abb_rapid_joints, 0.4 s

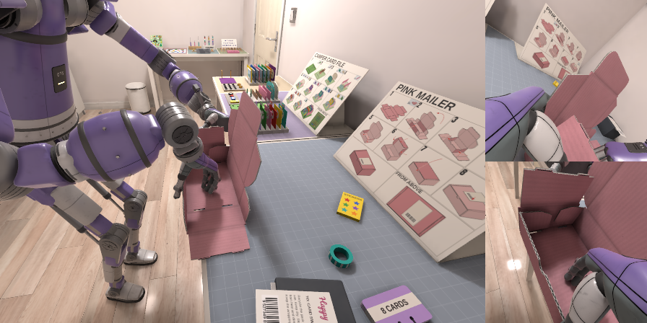R joints 46 38 -30 100 56 -83 -18, 436 -193 810, -27 -17 -95, 60 74 -30, 78, tips 17 -2 124, 21 92 125, 4 90 124, -12 88 122. L joints 58 41 -71 93 -6 6 138, 489 -19 881, -6 -97 -23, -100 5 6, 96, tips 16 14 121, 21 -108 123, 4 -110 124, -13 -110 120. Torso joints 455. Base. Camera 566 -644 1214, 0 83 -56, 100 2 3
T_ROB_R: MoveAbsJ [46.0,38.3,-30.2,99.7,55.6,-82.9,-17.8], vmax, fine, tool0;
T_ROB_R: g_MoveTo 77.9;
T_ROB_R: Set_thumb [16.5,-2.0,124.1];
T_ROB_R: Set_index [20.8,92.1,125.4];
T_ROB_R: Set_middle [4.5,89.7,124.4];
T_ROB_R: Set_ring [-12.3,87.9,121.6];
T_ROB_L: MoveAbsJ [58.1,40.7,-70.5,92.9,-5.7,5.6,137.7], vmax, fine, tool0;
T_ROB_L: g_MoveTo 96.0;
T_ROB_L: Set_thumb [16.2,14.1,121.3];
T_ROB_L: Set_index [20.8,-108.0,123.3];
T_ROB_L: Set_middle [3.6,-109.9,123.6];
T_ROB_L: Set_ring [-12.8,-109.9,119.8];
Set_torso [454.9];
Set_base [0.0,0.0,0.0];

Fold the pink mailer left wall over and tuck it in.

T_ROB_R: MoveAbsJ [46.4,37.8,-31.4,97.8,54.9,-83.8,-18.0], vmax, fine, tool0;
T_ROB_R: g_MoveTo 77.5;
T_ROB_R: Set_thumb [15.3,0.1,124.4];
T_ROB_R: Set_index [20.5,94.6,125.1];
T_ROB_R: Set_middle [3.4,90.8,125.1];
T_ROB_R: Set_ring [-12.4,87.7,121.6];
T_ROB_L: MoveAbsJ [50.9,33.6,-64.4,90.2,-7.4,6.9,132.9], vmax, fine, tool0;
T_ROB_L: Set_thumb [16.2,15.8,121.5];
T_ROB_L: Set_index [21.7,-114.3,118.9];
T_ROB_L: Set_middle [3.7,-109.5,123.1];
T_ROB_L: Set_ring [-12.8,-110.1,119.7];
Set_base [-0.1,-0.2,0.0];
